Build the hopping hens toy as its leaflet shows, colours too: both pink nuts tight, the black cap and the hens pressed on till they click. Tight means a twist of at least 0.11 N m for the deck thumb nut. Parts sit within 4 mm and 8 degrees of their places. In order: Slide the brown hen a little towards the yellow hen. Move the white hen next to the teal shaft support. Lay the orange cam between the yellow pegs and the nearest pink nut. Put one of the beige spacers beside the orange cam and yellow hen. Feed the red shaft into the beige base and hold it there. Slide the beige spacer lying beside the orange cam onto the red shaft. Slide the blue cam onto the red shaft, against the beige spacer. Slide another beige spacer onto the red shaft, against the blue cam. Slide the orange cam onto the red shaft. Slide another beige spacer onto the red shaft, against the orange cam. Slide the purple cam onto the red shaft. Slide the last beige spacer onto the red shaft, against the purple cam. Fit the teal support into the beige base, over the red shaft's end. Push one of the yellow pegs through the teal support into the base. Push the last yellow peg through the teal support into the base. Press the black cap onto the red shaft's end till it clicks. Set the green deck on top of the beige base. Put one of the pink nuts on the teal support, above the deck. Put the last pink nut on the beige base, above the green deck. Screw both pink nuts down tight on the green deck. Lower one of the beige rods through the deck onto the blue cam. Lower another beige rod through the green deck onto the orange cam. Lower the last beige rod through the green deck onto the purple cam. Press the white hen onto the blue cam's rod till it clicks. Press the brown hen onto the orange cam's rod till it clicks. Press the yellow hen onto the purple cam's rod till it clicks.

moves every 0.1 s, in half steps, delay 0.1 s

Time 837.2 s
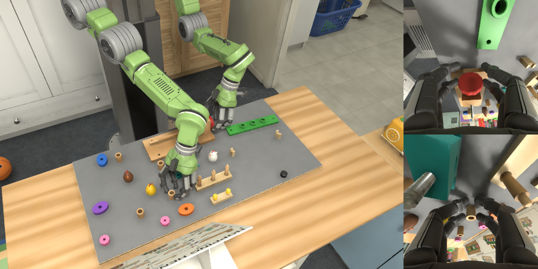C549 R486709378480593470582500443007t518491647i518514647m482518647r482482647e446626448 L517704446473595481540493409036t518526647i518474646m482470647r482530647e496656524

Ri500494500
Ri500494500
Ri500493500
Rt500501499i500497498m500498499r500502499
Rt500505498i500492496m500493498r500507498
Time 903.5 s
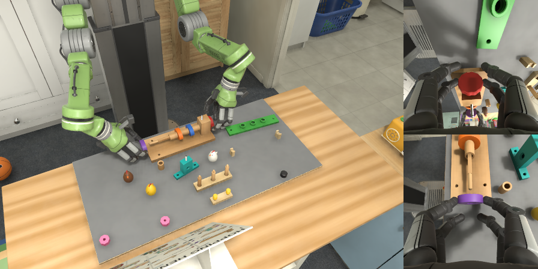C549 R452705414549584525544501410043t518470647i518529646m482518644r482481644e405645474 L517704446473595481540493409036t518526647i518474646m482470647r482530647e496656524

R522496515i500490498m500504501
R521498512t500507499i500491498m500505502r500495502
R523498513t500506499
R524500514t500507499i500490498r500499501
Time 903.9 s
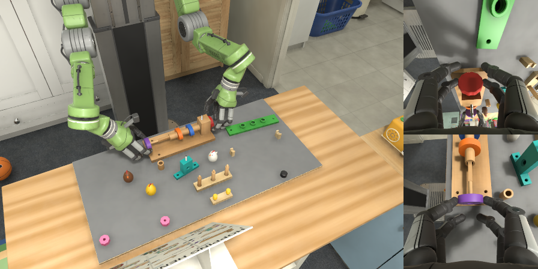C549 R456705417549583527544503410043t518470647i518529647m482519644r482481644e405645474 L517704446473595481540493409036t518526647i518474646m482470647r482530647e496656524

R526500515501500498500
R526500515
R524500514
R524498514
